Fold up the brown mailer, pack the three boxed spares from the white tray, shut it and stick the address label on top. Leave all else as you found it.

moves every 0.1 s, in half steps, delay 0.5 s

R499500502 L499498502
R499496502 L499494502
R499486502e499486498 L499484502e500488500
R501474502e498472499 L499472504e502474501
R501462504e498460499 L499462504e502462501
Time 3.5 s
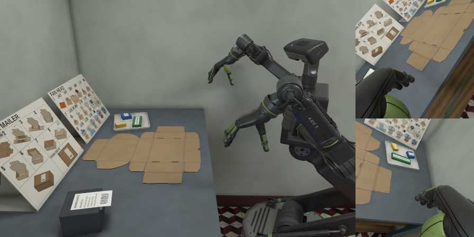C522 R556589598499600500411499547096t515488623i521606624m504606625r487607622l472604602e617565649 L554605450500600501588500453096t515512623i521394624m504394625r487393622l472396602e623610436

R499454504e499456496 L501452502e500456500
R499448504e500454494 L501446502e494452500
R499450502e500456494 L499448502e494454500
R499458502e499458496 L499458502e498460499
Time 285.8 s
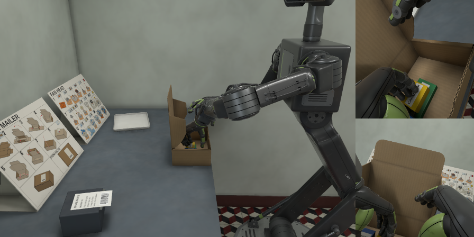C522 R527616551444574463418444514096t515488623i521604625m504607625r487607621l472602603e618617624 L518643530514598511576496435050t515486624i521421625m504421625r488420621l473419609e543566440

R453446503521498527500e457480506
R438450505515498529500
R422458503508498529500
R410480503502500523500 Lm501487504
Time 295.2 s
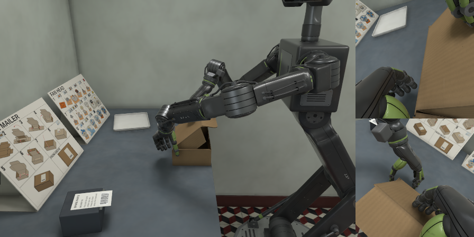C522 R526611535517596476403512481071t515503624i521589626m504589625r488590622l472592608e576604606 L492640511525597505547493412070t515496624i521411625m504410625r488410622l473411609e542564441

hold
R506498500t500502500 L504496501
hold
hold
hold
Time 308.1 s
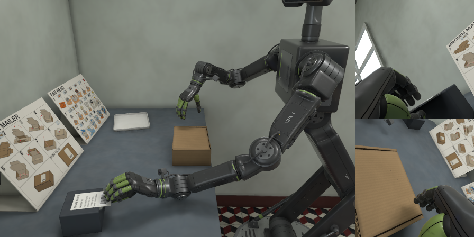C522 R516619566506600504421507439090t515495625i521599625m504600626r488599622l473597606e584593629 L446637430414543472540591513012t515468624i521438625m504442626r488443622l473438609e566608442

Lt500500499i500505500
Li500505500
Lt500494498i500501499m500502499l500502500
R502498501 Lt500487497i500502498m500503499
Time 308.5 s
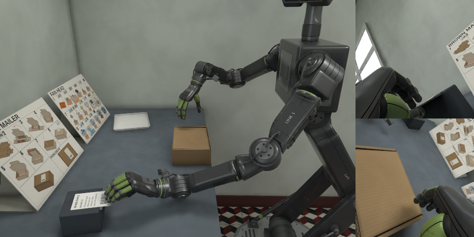C522 R516619566506600504421507439090t515495625i521599625m504600626r488599622l473597606e584593629 L446636430414542472540591513003t515463625i521443625m504447627r488448622l472444609e566608442

Lt501482495i500505497m500504499r500501499
Lm501505498r500502499
Lt501486495m501506497r500504498
Li499507497
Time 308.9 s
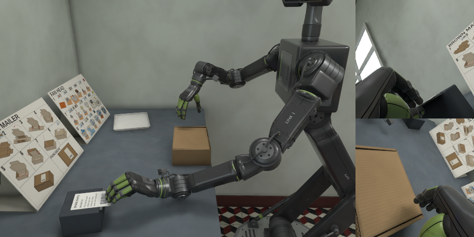C522 R516619566506600504421507439090t515495625i521599625m504600626r488599622l473597606e584593629 L446636430414542472540591513001t515463624i521447626m504446625r488448622l473447609e566608442

hold
Lr501503499
Li500506498
hold
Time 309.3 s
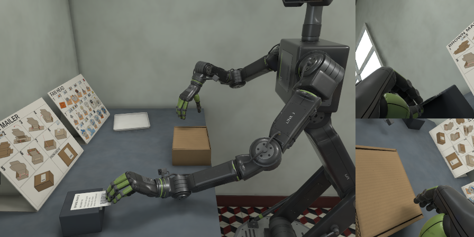C522 R516619567506600504421507439090t515495625i521599625m504600626r488599622l473597606e583593629 L446636430414542472540591513000t515459624i521446625m504445626r487446622l473449609e566608442

hold
L515484500
L527468501
L534454504
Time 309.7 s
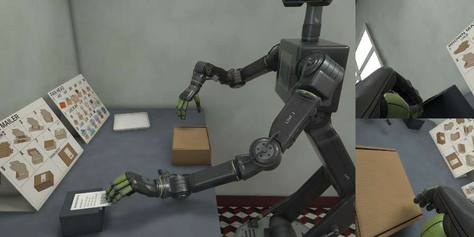C522 R516619566506600504421507439090t515495625i521599625m504600626r488599622l473597606e583593629 L446636430414542472540591513000t515459624i521447625m504445625r487447622l473449609e566608442

L536442504499498502500
L538432505
L538424505
L538420505
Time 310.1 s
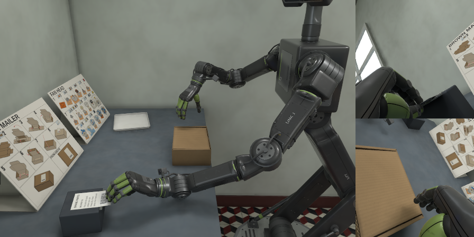C522 R515619566506600504421507439090t515495625i521599625m504600626r488599622l473597606e583593629 L448634431414543472541590513000t515458624i521446625m504447625r488448621l473449609e571610438

L538426507t501489496i499508497
L524454505
hold
L502496501
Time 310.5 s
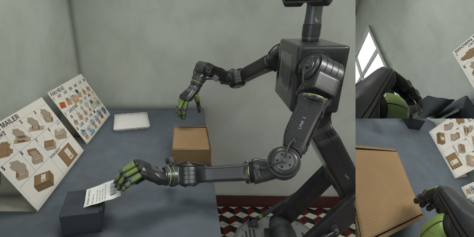C522 R516619566506600504421507439090t515495625i521599625m504600626r488599622l473597606e584593629 L455622432414542472540591513000t515458624i521446625m504447625r488449621l473449609e581612431

hold
hold
B494494506
B484484517
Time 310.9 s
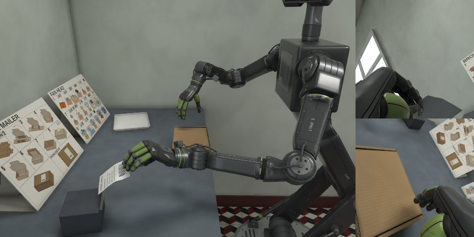C522 R516619566506600504421507439090t515495625i521599625m504600626r488599622l473597606e583593629 L461610433414542472540591513000t515458624i521447625m504447625r488449621l473449609e585612427

B475473528
B467464536
B463459541
B462459542
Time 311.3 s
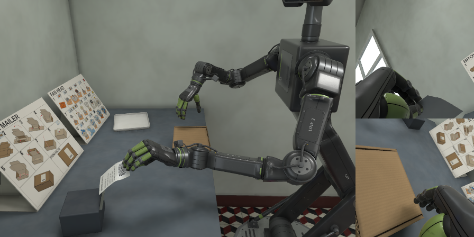C522 R515619566506600504421507439090t515495625i521599625m504600626r488599622l473597606e584593630 L461610433414542472540591513000t515458624i521447625m504447625r488449621l473449609e587612427

B465462539
B471469532
B480478522
B490489511
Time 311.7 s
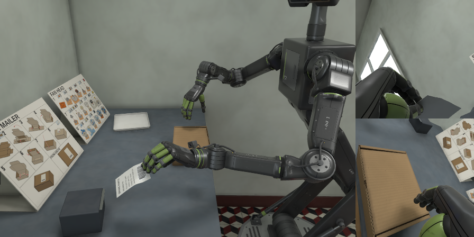C522 R526619567505600505427507432090t515495625i521599625m504600626r488599622l473597606e589593638 L484610429417542464538591517000t515458624i521447625m504447625r488449621l473449609e613612436

hold
hold
hold
hold
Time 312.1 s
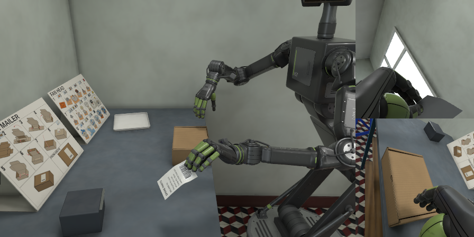C522 R538619570504600505435507424090t515495625i521599625m504600626r488599622l473597606e591593645 L511610428421542455536591521000t515458624i521447625m504447625r488449621l473449609e635612447

hold
hold
hold
hold
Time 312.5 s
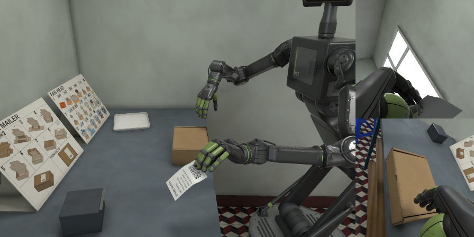C522 R538619569505600505436507423090t515495625i521599625m504600626r488599622l473597606e591593645 L513611427422542454536591522000t515458624i521447625m504447625r488449621l473449609e636612448

hold
R479500521500498500500t500502500i500498500m500499500r500499500l500497502 L506498545500506500500t502489496
R456500544t500512500i500488500m500489500r500489500l500488503 L511496593500510500500
R447500554499496502500l500489503 L513496610500512500500
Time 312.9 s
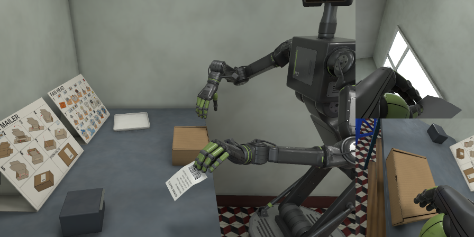C522 R539619569504600505436507423090t515495625i521599625m504600626r488599622l473597606e591593645 L513610427422542454536591521000t515458624i521447625m504447625r488449621l473449609e636612447

R445500553499496502500t500510500i500489500m500489500r500489500l500491501 L511496609500512500500e501518525
R446500551500496500500t500510500i500490500m500488500r500489500l500495500 L509498607500512500500e497518526
R450500544500496500500t500504500i500498500m500499500r500495500l500499500 L510500605500512500500e496520530
R471500527t501516498i500492499m500496499r500495500l500499500 L510500605500512500500e495520534
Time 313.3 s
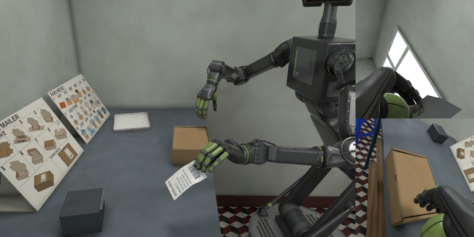C522 R535620572505600506437507423087t515496625i521597626m504599626r488599622l473595607e591592646 L514611434420542457537591520000t516458624i521447625m504447625r488449621l473449609e637614450

R493498509t500502500i500497500m500496500l500499500 L510498605499514502500e493518538
Rt500503500m500497500 L510496605499514502500e493518540
Rt499496500i500501500m500497500 L510498605500512500500e490516541
L510498605500512500500e487516544
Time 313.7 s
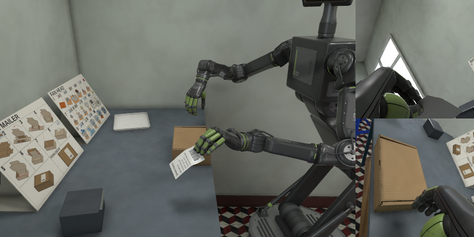C522 R521620584505600506440507421056t515511625i521582626m504583626r488582622l473583609e590589647 L516611461417543465539590517000t516458624i521447625m504447625r488449621l473449609e638619456

L510498605500512500500e487516546
Rt500499500 L510500605500514500500e487514546
L510498605500514500500e484510548
L508498604500514500500
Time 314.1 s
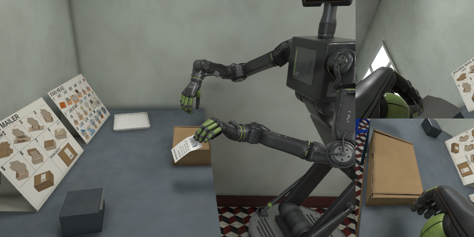C522 R520620585504600505440507421049t515516624i521579626m504581626r488580622l473582609e590589647 L517611482414542472540591513000t516458624i521447625m504447625r488449621l473449609e636623465

L508498604502512501500e474502540
L510498605502512501500e467496534
L510500596500512500500e475498539
L506498558500508500500
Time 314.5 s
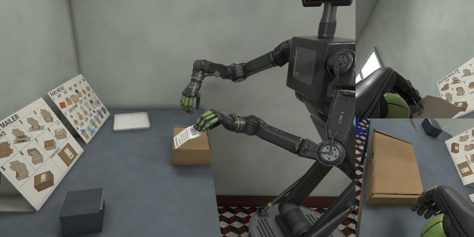C522 R520620586504600506440507421050t515514624i521579625m504580625r488580622l473582609e590589647 L519611506411542480541591509000t516458624i521447625m504447625r488449621l473449609e633626475

L503498518
Lt502489496i499509496m500503499
hold
hold
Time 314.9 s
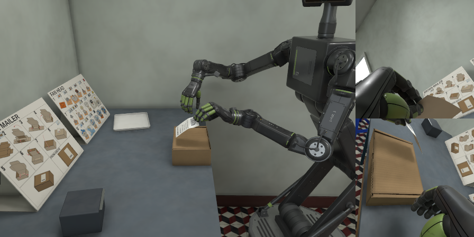C522 R520620586504600506440507421050t515514624i521579625m504580625r488580622l473582609e590589647 L520611530410542489542591505000t516458624i521447625m504447625r488449621l473449609e628626484

hold
L503498497
R503496497
hold
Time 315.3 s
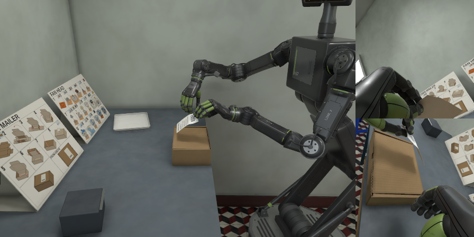C522 R520620586504600506440507421050t515514624i521579625m504580625r488580622l473582609e590589647 L521611535410542491542591504000t516458624i520447625m504447625r488449621l473449609e628626486

L501498496
hold
hold
R501492490 L506524502
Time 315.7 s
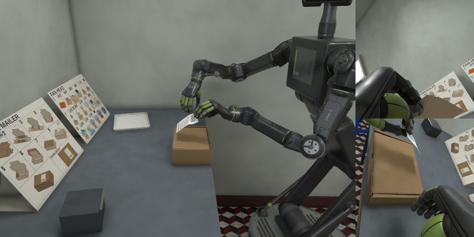C522 R520620585504600505440507421050t515514624i521579625m504580625r488580622l473582609e590589647 L521611534410542491542591504000t516458624i520447625m504447625r488449621l473449609e628626486

R499490475 L507550504
R489496443502492501500 L508552502
R480504415504484499500 L509540498
R476506402505482497500 L511534497
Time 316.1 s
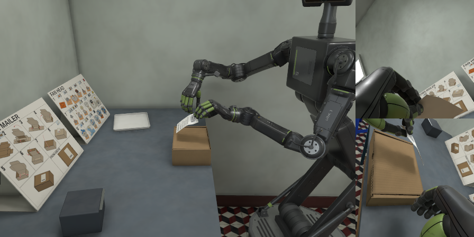C522 R520620585504600506440507421050t515514624i521579625m504580625r488580622l473582609e589589647 L521612534410542491542591504000t516458624i520447625m504447625r488449621l473449609e628626485

R474506401505482497500 L515532498
R474506401504480499500 L517532499
R477508406504482499500 L515530498
R481514420502486499500 L511518499
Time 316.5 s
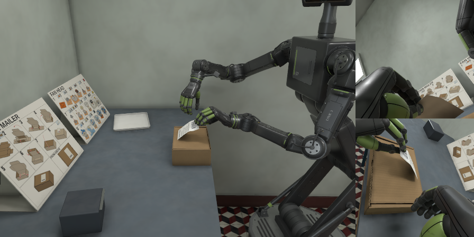C522 R518620574505600507445508417050t515514624i521579625m504580625r488580622l473582609e584588637 L522622535410542491542591504000t516458624i520447625m504447625r488449621l473449609e630627486

R485520437502488501500
R491530464
R499536489499498502500
R502540501 L501496502
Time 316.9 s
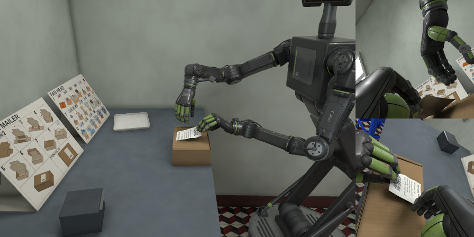C522 R512622553506599512457513411050t515514624i521579625m504580625r488580622l473582609e575584616 L525629534410542491542591505000t516458624i520447625m504447625r488449621l473449609e632628485

R501536502
R504522501
Lt502489496i500507497m500506497
Ri500502501m499502501
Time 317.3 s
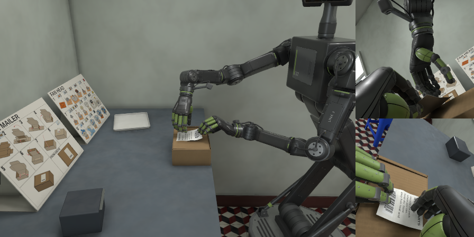C522 R509629544506599513462514408050t515514624i521579625m504580625r488580622l473582609e574583605 L525630534410542491542591505000t516458624i520447625m504447625r488449621l473449609e633628485

Ri500503501
Rm499503501
Ri501504501m500503501
hold
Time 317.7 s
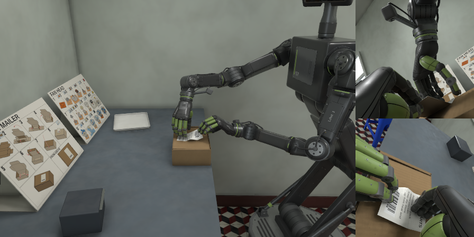C522 R509632543504599511462512408048t515514624i521577625m504578625r488580622l473582609e574585605 L525630534410542491542591504000t516458624i520448624m504446625r488449621l473449609e633628485

Ri501504501
Ri501505501m500504501 L500500500
Li500505498
hold
